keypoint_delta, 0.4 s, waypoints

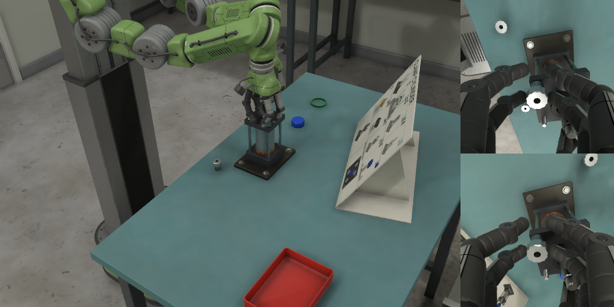R 51 747 1126, 1 100 0, -67 1 74, 17, tips 18 -16 147, 18 17 147, -18 20 147, -18 -20 147. L 63 747 1238, 0 100 0, 67 0 -74, 16, tips 19 16 147, 18 -17 147, -18 -20 147, -18 20 147. Base. Camera 935, -3 61 79, 100 5 0

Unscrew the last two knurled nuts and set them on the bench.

R509500494491500523503500482t500512495i500482493m500481493r500521492 L493500505495500518506501479t500483492i500525487m500530485r500470485 B500500500
